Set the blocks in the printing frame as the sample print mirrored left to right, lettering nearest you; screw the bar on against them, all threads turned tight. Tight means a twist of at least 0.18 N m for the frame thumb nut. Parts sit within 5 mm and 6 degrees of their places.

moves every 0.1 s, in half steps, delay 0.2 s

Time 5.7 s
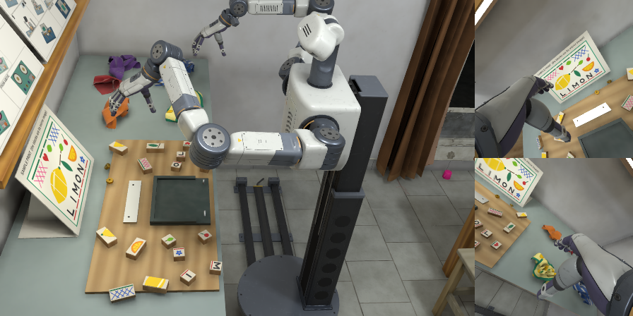C538 R487720706500600500400500491096t515488623i521606624m504606625r487607622l472604602e593669714 L434708572500600500600500509096t515512623i521394624m504394625r487393622l472396602e496692506

Lm501500500r500528499l501515506
Li502500500m502500500r501560478l505546502
Lr502559452l507563478
Lr504535447l506548454
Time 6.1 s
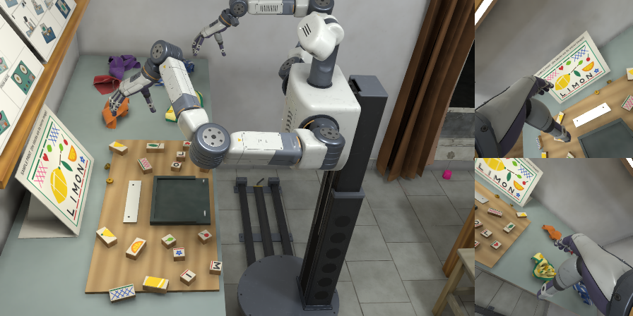C538 R487720706500600500400500491096t515488623i521606624m504606625r487607622l472604602e593669714 L434708572500600500600500509096t515512623i522395624m504394625r487402623l472399604e496692506

Lr502508466l503520458
Ll500500479
Ll500498494
Lr500500499l500499497
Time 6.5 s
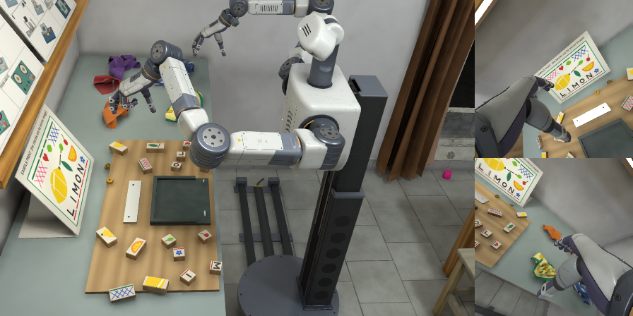C538 R487720706500600500400500491096t515488623i521606624m504606625r487607622l472604602e593669714 L434708572500600500600500509096t515512623i523394624m506394625r490460569l479463567e496692506

Ri501500500r500495501 Ll501500497
Rm501500500r500472499l501485506 Ll501500499
Ri502500500m502500500r501440477l505454502 Ll501500499
Rr502441452l507437478
Rr505466447l506452454
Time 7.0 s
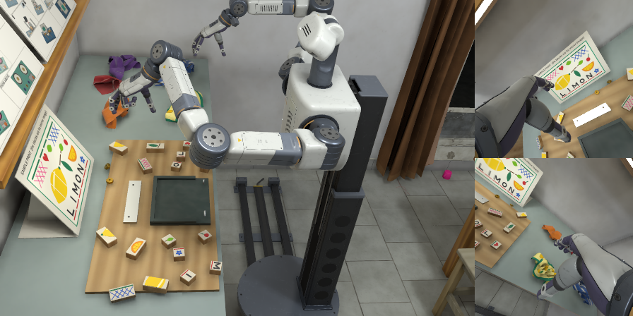C538 R487720706500600500400500491096t515488623i522605624m504606625r487598623l472601604e593669714 L434708572500600500600500509096t515512623i523394624m506394625r490460566l479461560e496692506

Rr503492468l504481457
Rr500499492l500500479
Rr500500498l501500496
Rr499500497l501500497
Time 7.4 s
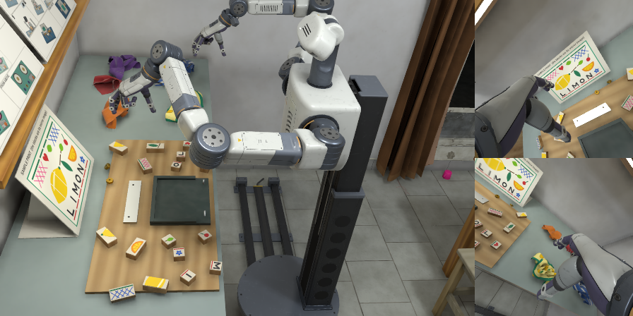C538 R487720706500600500400500491096t515488623i523606624m506606625r490540569l478537567e593669714 L434708572500600500600500509096t515512623i523394624m506394625r490460566l479461559e496692506

R497504494500496498500
R492510481502488496500
R483518464505480494500
R478526450507470491500
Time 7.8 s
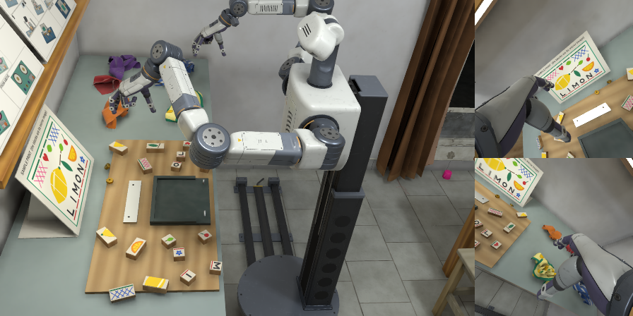C538 R487720706500600500400500490096t515488623i523606624m506606625r490540566l479539560e592669715 L434708572500600500600500509096t515512623i523394624m506394625r490460566l479461559e496692506

R476534436507462489500
R476542426507454489500e428530524
R479548416507448489500e421542525
R484550412505446488500e416558525
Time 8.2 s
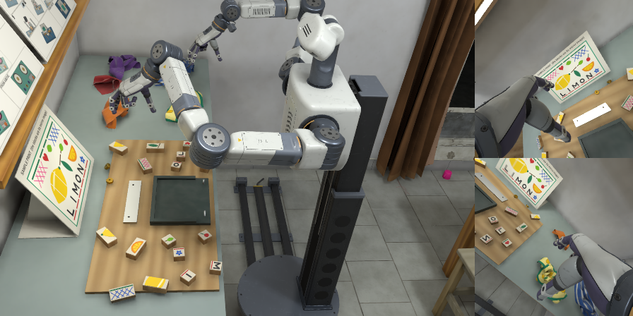C538 R483725696506600505405507471096t515488623i523606624m506606625r490540566l479539560e583673719 L434708572500600500600500509096t515512623i523394624m506394625r490460566l479461559e496692506

R490552411503444490500e420574523
R498552413499442494500e422586515
R503550420496444498500e435598510
R508548428494448499500
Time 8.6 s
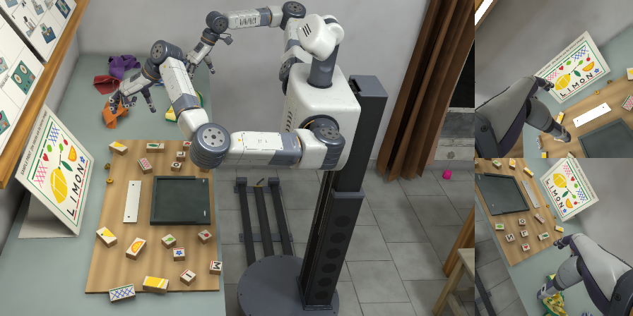C538 R480735679511599513424516437096t515488623i523606624m506606625r490540566l479539560e565685724 L434708572500600500600500509096t515512623i523394624m506394625r490460566l479461559e496692506

R513544441492454501500e458608496 Le500498500
R518542451488460501500e473612490
R521540464488466503500e487606485
R520534476488472505500e502600482
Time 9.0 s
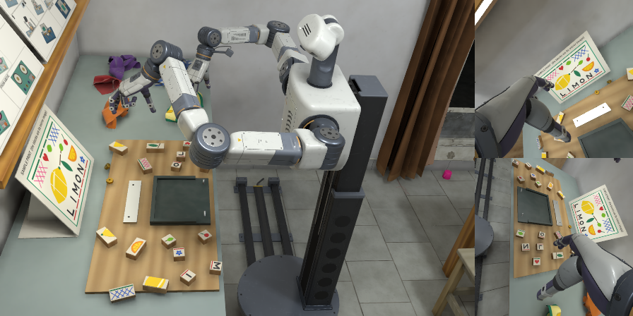C538 R481745663507599512453514413096t515488623i523606624m506606625r490540566l479539560e553706725 L434708572500600500600500509096t515512623i523394624m506394625r490460566l479461559e496692506

R519530486490480505500e508590479
R521528492492486503500e514578479
R518524498494488501500e516562481
R514520501494492501500e516548483
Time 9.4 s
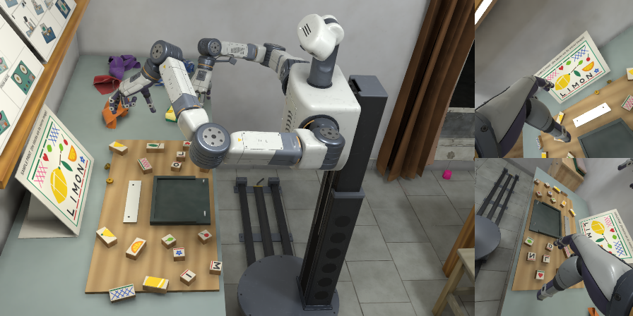C538 R485753657502600504472505404096t515488623i523606624m506606625r490540566l479539560e553727721 L434708572500600500600500509096t515512623i523394624m506394625r490460566l479461559e496691506

R510514501496496502500e513532487
R506508501e507518493
R502502500500498500500
hold
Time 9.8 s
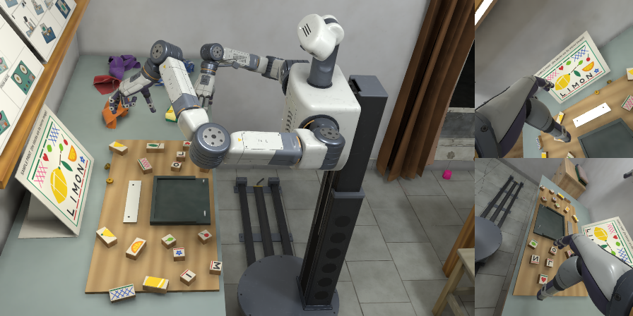C538 R488757657500600500478500403096t515488623i523606624m506606625r490540566l479539560e556738717 L434708572500600500600500509096t515512623i523394624m506394625r490460566l479461559e496691506

hold
R500502498t500501500i501499500m500499500 Lt500499500i501501500m500501500
R501508492t500512501i501485501m500488500 L500502498t500488501i501515501m500512500
R502518480i500485501 L501504494500502500500
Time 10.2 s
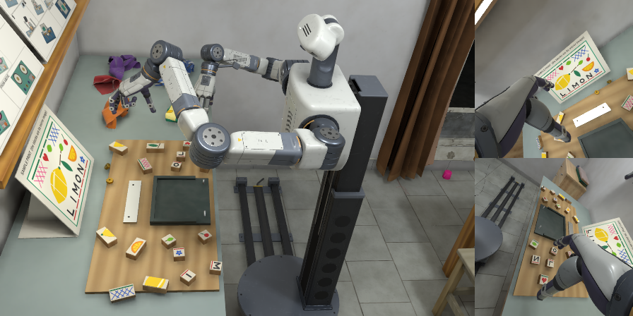C538 R488758657500600500479500402096t515488623i523606624m506606625r490540566l479539560e556739717 L434708572500600500600500509096t515512623i523394624m506394625r490460566l479461559e496691506

R502542458t500514501i500487500m500488500 L501512484500506500500t500486501i500513500m500512500
R504566436t500511500i500488500m500488500 L501522470500510500500t500489500i500512500m500512500
R503580424t500512500i500490500m500488500 L500538450500516502500t500487500i500511500m500512500
R503584420t500505500i500495500m500489500 L502552434498524502500t500494500i500505500m500511500
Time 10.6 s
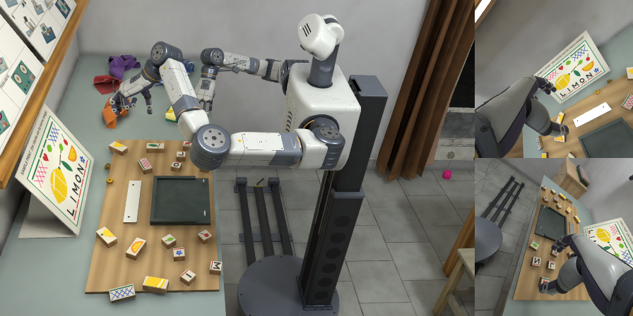C538 R489762653500600500478500402077t515500624i524590625m506594625r490540566l479539560e556741716 L434709571500600500600500507077t515500624i524410625m506406625r490460566l479461559e496692504

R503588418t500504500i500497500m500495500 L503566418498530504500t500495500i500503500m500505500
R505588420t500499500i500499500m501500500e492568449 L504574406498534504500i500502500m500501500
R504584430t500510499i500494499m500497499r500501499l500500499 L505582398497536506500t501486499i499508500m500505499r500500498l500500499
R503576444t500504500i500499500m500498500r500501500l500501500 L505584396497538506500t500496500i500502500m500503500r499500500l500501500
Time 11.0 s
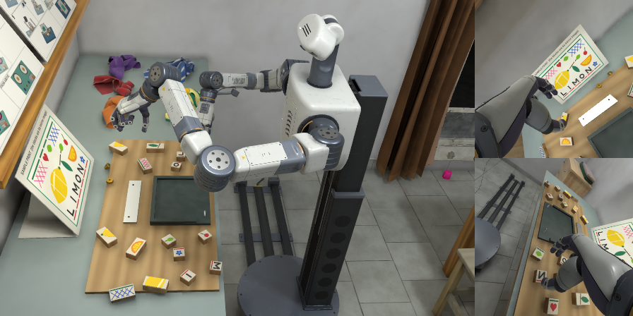C538 R489780637500600500479500402057t515510624i524582625m506581625r490540566l479539560e553751709 L434719558498600499600502491056t515490624i524419625m506419625r490460566l479461559e501701490

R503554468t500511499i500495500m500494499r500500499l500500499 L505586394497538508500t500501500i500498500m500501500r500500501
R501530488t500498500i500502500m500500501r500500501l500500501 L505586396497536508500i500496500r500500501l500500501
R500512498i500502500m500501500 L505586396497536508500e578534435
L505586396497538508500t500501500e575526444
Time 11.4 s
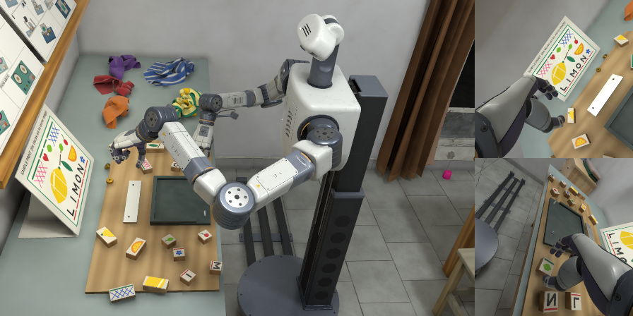C538 R490795625500600500479500402047t515516624i524578625m506579625r490540565l479539559e553762701 L435737536493600498593506465046t515483624i524422625m506422625r490460566l479461559e515714471

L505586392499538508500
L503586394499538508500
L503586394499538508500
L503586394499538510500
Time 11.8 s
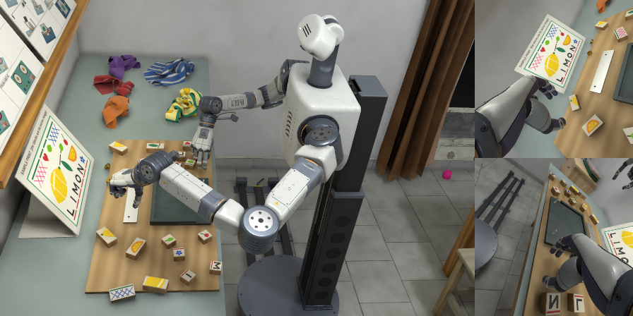C538 R490797625500600500478500402051t515514624i524580625m506580625r490540566l478539560e553762700 L436755515487599499580510441051t515486624i524420625m506420625r490460566l479461560e531720459

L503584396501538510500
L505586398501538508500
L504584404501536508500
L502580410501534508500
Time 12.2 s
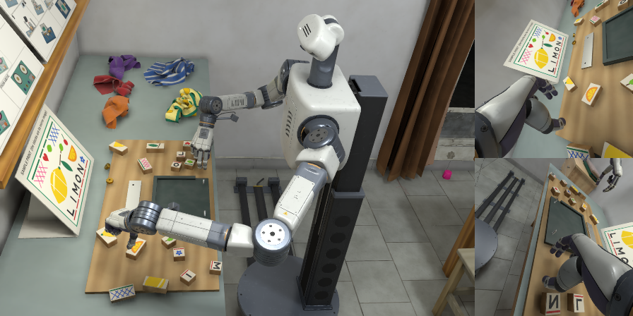C538 R490796625500600500478500402051t515514624i524580625m506580625r490540566l478539560e553762700 L437773492481598504561515422051t515486624i524420625m506420625r490460566l479461560e538727457

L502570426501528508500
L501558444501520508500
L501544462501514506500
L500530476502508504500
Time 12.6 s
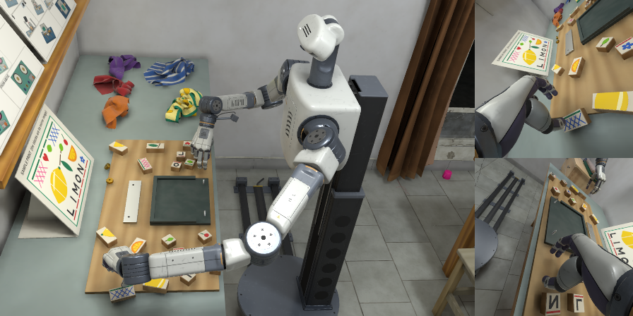C538 R490797624500600500478500402051t515514624i524580625m506580625r490540566l478539560e553762700 L437789474477597511540520411051t515486624i524420625m506420625r490460566l479461560e532735463

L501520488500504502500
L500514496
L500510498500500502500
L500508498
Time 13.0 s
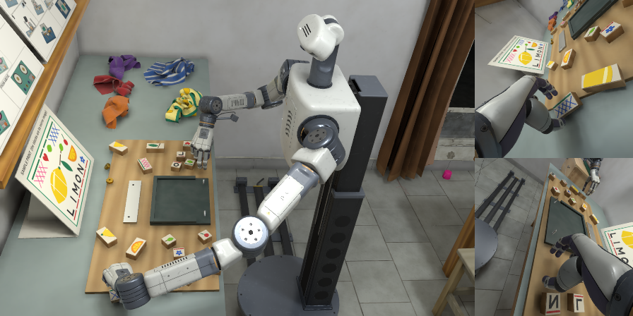C538 R490797625500600500478500402051t515514624i524580625m506580625r490540566l478539560e553762700 L438797469475596514533522408051t515486624i524420625m506420625r490460566l479461560e525736469

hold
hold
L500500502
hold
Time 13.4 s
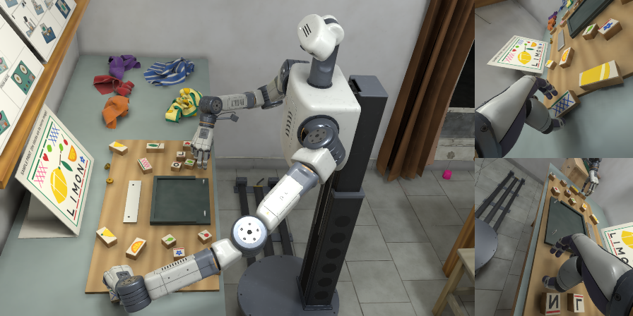C538 R490796625500600500478500402051t515514624i524580625m506580625r490540566l478539560e553762700 L438798468474595515533523408051t515486624i524420625m506420625r490460566l479461560e525737470

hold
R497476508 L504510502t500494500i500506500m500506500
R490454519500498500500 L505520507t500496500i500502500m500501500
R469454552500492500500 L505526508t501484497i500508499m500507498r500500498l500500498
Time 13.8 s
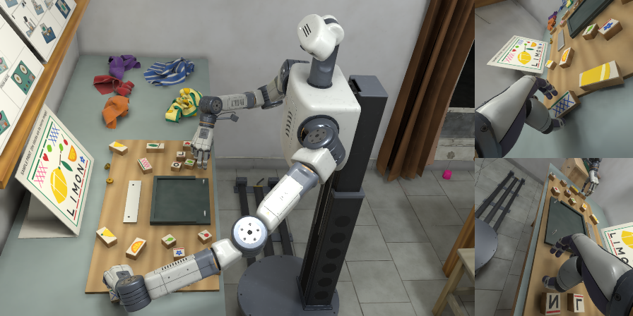C538 R490796625500600500478500402051t515514624i524580625m506580625r490540566l478539560e553762700 L438798468474595514533523408051t515486624i524420625m506420625r490460566l479461560e525737470

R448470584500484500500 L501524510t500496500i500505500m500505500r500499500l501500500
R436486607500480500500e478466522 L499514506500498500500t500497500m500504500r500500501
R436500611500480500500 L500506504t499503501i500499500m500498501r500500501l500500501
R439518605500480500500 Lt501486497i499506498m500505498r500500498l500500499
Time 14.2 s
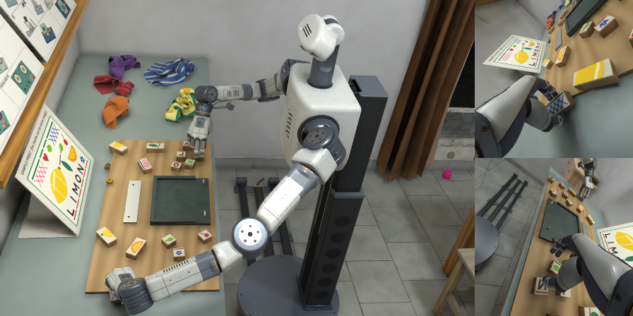C538 R484788634500600500484500401051t515514624i524580625m506580625r490540566l478539560e549756705 L438803470474595515533523408034t516476623i524427625m506427624r490460565l479461559e525739471

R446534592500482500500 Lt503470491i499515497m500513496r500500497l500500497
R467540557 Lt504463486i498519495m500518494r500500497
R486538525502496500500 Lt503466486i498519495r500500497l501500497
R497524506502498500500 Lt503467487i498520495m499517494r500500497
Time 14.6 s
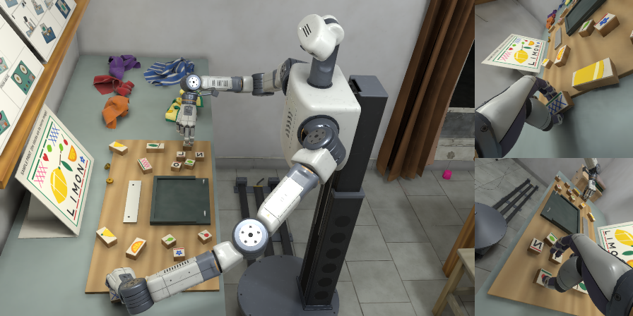C538 R472791656500600499498499400051t515514624i524580625m506580625r490540566l478539560e544752706 L438803470474595514534523409031t516474623i523429625m506428624r490460565l479461558e526740471

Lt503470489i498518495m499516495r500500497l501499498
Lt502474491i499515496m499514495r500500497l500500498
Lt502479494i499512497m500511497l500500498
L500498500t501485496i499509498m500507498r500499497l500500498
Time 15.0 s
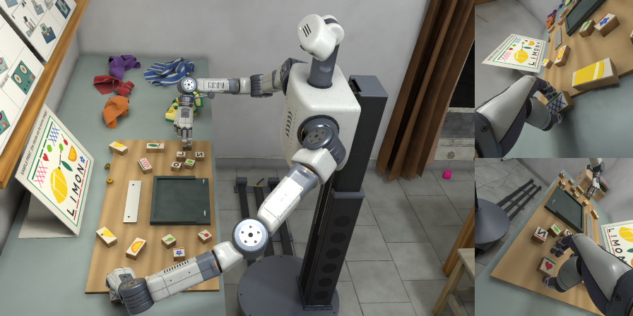C538 R470797659500600500500500400051t515514624i524580625m506580625r490540566l478539560e543753705 L438803470474595514534523409029t515474624i524429625m506429625r490460561l479461555e526740471

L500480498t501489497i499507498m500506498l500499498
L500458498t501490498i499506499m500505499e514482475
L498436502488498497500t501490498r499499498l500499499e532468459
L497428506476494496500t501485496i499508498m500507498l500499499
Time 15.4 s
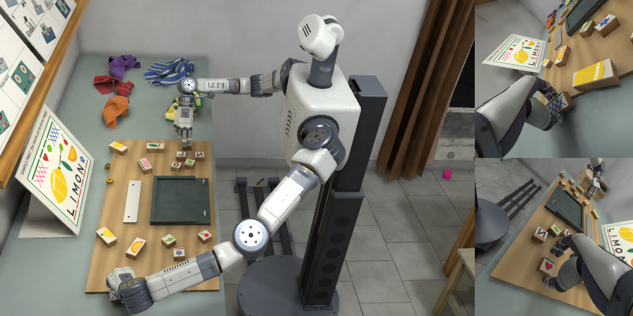C538 R470797659500600500500500400051t515514624i524580625m506580625r490540566l478539560e543753705 L438802470474596514534523409031t515475624i523429625m506429625r490459558l479460553e527739470

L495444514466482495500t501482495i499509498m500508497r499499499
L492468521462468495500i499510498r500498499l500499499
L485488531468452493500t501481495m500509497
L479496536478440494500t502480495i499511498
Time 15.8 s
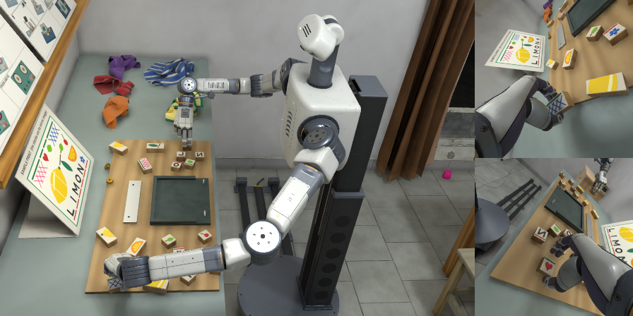C538 R470797659500600500500500400051t515514624i524580625m506580625r490540566l478539560e543753705 L438789471476597498540508408031t515475624i523430625m506429625r490458556l478459551e534732461

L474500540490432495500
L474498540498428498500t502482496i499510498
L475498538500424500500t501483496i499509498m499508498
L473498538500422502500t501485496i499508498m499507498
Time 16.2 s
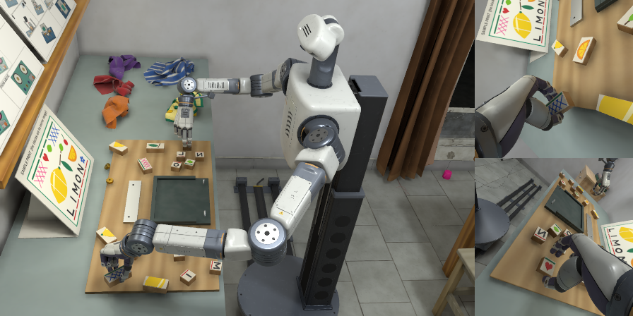C538 R470797659500600500500500400051t515514624i524580625m506580625r490540566l478539560e543753705 L434788477488596474572491431030t515475624i524430626m507429625r490457556l478458551e536728458

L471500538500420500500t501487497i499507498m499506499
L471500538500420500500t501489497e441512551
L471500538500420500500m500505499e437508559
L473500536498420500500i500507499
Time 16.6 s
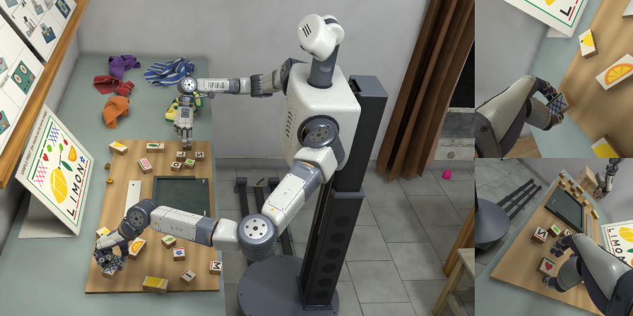C538 R470796659500600500500500400051t515514624i524580625m506580625r490540566l478539560e543753705 L430788484503596471597490479031t515475624i523430625m506429625r490457556l478458551e528730464

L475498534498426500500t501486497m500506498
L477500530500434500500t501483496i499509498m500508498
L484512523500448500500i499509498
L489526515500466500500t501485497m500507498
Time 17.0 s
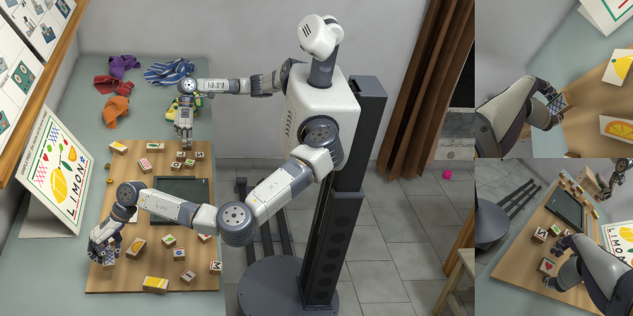C538 R470797659500600500500500400051t515514624i524580625m506580625r490540566l478539560e543753705 L424788492518596477594491533031t515476624i524430626m506429625r490457556l478458551e515732478

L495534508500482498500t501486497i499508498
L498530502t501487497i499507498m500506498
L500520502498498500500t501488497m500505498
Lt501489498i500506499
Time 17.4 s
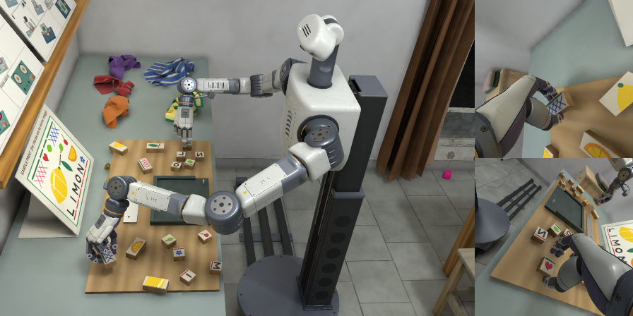C538 R470797659500600500500500400051t515514624i524580625m506580625r490540566l478539560e543753705 L422792496524596483581490558031t515475624i524430625m506429626r490457556l478458551e508734488

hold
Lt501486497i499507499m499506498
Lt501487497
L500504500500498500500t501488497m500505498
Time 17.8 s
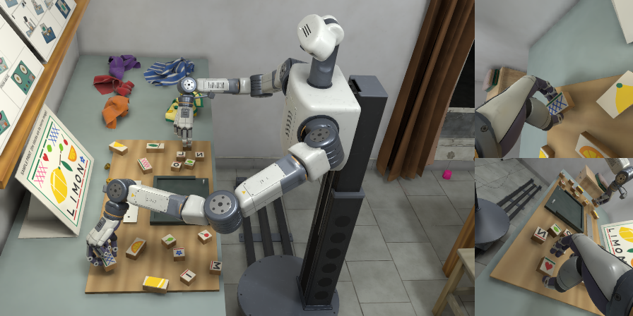C538 R470797659500600500500500400051t515514624i524580625m506580625r490540566l478539560e543753705 L422795496524595482581491559031t515476624i524430625m506429625r490457556l478458551e508735490

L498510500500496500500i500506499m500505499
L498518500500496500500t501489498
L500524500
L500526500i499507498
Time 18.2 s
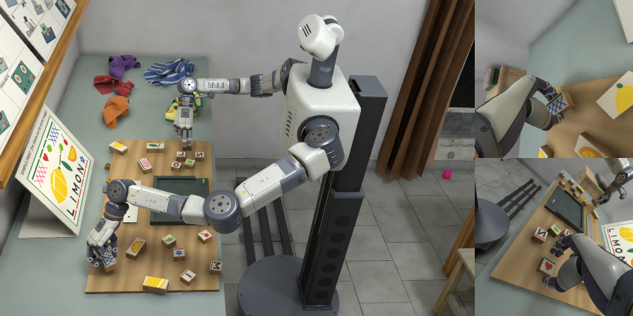C538 R470797659500600500500500400051t515514624i524580625m506580625r490540566l478539560e543753705 L422796496524595483580491560031t515475624i524430626m506429625r490457556l478458551e508735491

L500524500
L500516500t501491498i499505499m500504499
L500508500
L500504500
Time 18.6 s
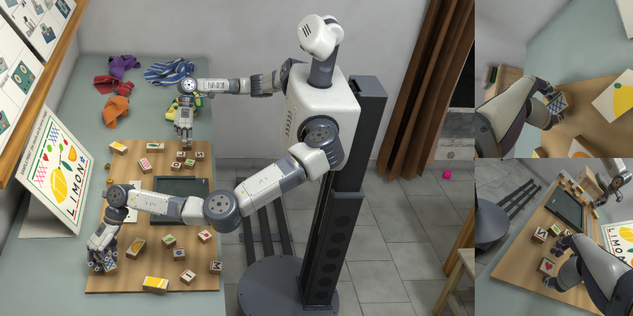C538 R470797659500600500500500400051t515514624i524580625m506580625r490540566l478539560e543753705 L422801496524595483579491560031t515476625i524430625m506429625r490457556l478458551e508737493

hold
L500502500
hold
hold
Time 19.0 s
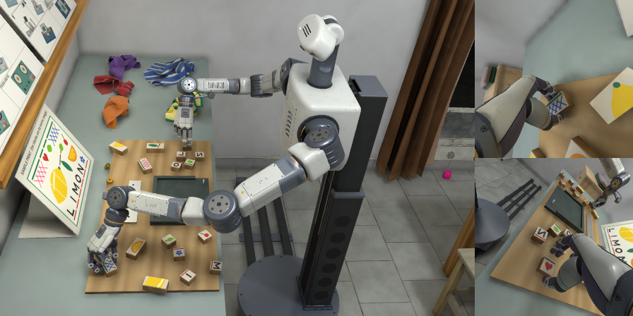C538 R470797659500600500500500400051t515514624i524580625m506580625r490540566l478539560e543753705 L422802496524595483579491560031t515476624i524430626m506429625r490457556l478458551e508738493

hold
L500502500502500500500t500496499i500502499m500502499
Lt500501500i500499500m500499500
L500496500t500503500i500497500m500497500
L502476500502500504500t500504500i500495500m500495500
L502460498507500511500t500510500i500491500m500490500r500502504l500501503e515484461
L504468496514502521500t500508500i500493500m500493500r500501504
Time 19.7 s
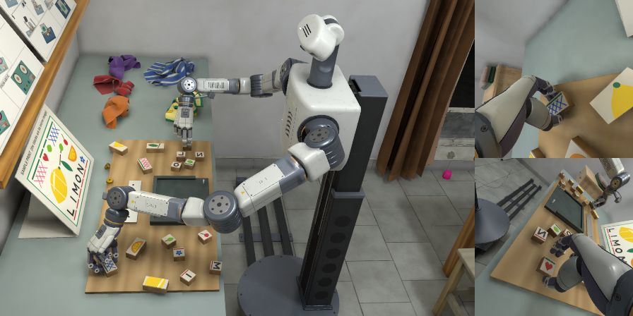C538 R470797659500600500500500400051t515514624i524580625m506580625r490540566l478539560e543753705 L422802496524596484579490560035t515478624i524428625m506428625r490457556l478458551e508738493

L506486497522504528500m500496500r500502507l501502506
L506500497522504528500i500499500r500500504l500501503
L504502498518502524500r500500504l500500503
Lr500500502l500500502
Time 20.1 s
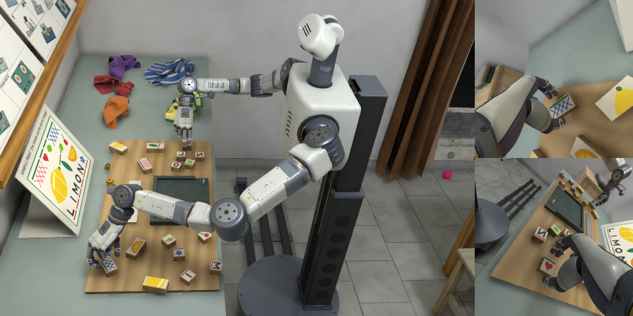C538 R470797659500600500500500400051t515514624i524580625m506580625r490540566l478539560e543753705 L422796496511599492581496558051t515486624i524420625m506419625r490458560l478460554e514737483

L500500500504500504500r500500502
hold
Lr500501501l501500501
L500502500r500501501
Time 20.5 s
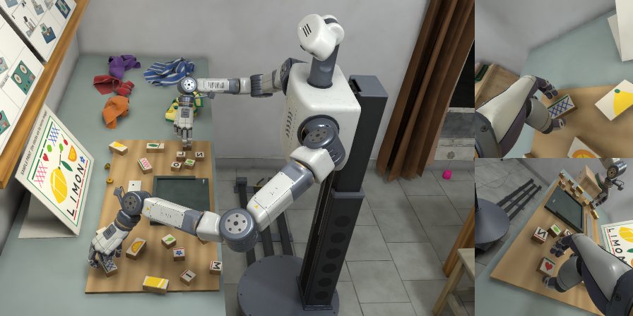C538 R470797659500600500500500400051t515514624i524580625m506580625r490540566l478539560e543753705 L422796496500600500582500557052t515487624i524420625m506419625r490459564l478460558e519739478

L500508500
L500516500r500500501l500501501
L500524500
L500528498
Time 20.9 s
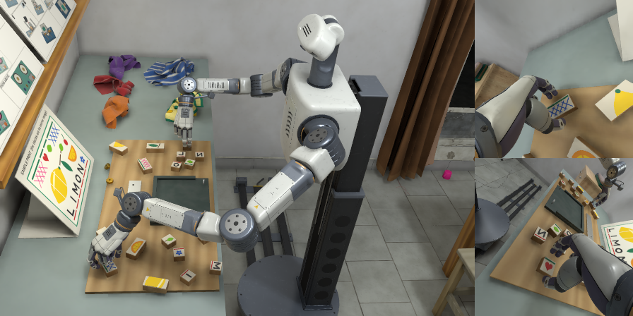C538 R470797659500600500500500400051t515514624i524580625m506580625r490540566l478539560e543753705 L422797496500600500582500558052t515487624i524420625m506419625r490460565l479460559e519739478

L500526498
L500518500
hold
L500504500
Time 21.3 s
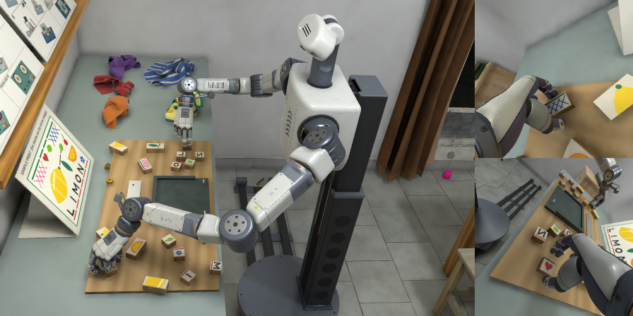C538 R470797659500600500500500400051t515514624i524580625m506580625r490540566l478539560e543753705 L422803496500600500582500557052t515487624i524420625m506419625r490460566l478461560e519741479

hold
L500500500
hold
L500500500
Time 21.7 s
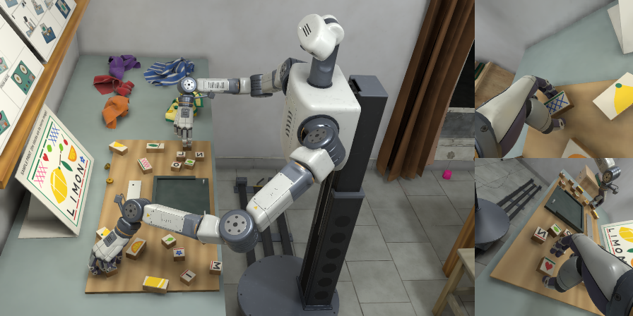C538 R470797659500600500500500400051t515514624i524580625m506580625r490540566l478539560e543753705 L422804496500600500582500557052t515487624i524420625m506419625r490460566l478461560e519742479

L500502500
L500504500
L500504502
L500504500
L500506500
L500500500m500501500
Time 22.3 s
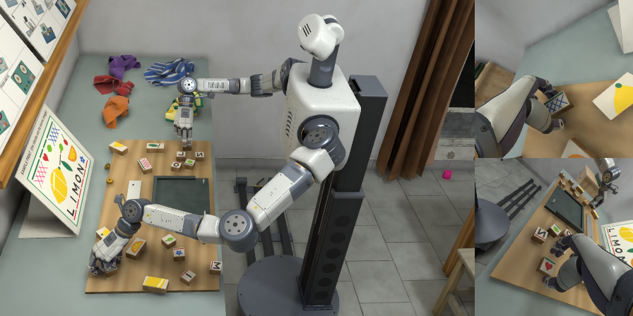C538 R470797659500600500500500400051t515514624i524580625m506580625r490540566l478539560e543753705 L422804496500600500582500558052t515487624i524420625m506420625r490460566l478461560e519742479

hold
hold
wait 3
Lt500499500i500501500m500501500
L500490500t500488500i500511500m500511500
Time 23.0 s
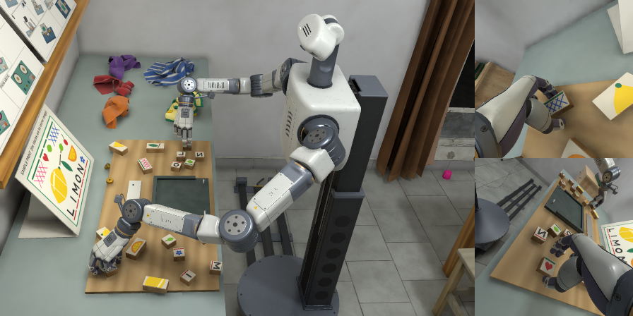C538 R470797659500600500500500400051t515514624i524580625m506580625r490540566l478539560e543753705 L422804496500600500582500558052t515487624i524420625m506420625r490460566l478461560e519742480

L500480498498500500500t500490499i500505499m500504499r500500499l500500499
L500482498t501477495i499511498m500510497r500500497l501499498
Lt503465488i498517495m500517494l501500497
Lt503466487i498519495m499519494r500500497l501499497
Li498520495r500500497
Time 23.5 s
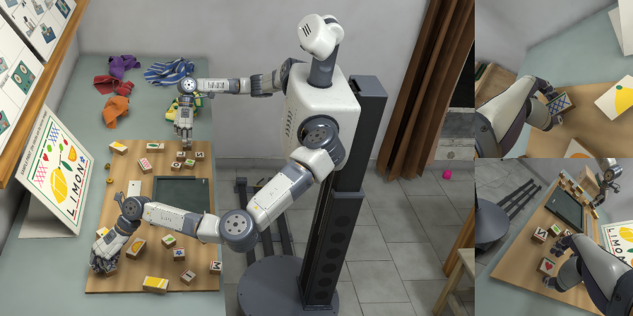C538 R470797659500600500500500400051t515514624i524580625m506580625r490540566l478539560e543753705 L422801496500600499582500558033t515475623i523427625m506427624r490460565l479461559e519741479

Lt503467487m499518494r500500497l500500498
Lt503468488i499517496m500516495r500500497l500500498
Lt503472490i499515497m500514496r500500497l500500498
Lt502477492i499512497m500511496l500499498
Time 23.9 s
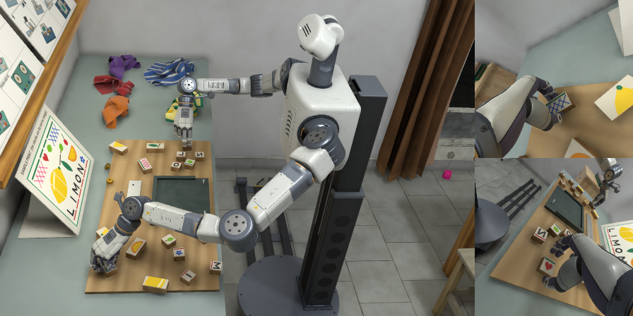C538 R470797659500600500500500400051t515514624i524580625m506580625r490540566l478539560e543753705 L422801496500600499582500558029t515474624i523430625m505430624r490460561l479460555e519741479

R500496498 L500496500t501483495i499509498m500508497r500499497l500499498
R501474490500502500500 L500478500t500488497i500506498m500506498l500499498
R504454472500506500500 L500456502502500500500t500491498i500505499m500505499
R512456431500516500500 L505438510502502500500t500491498i500504499m500504499r499499499l500499499
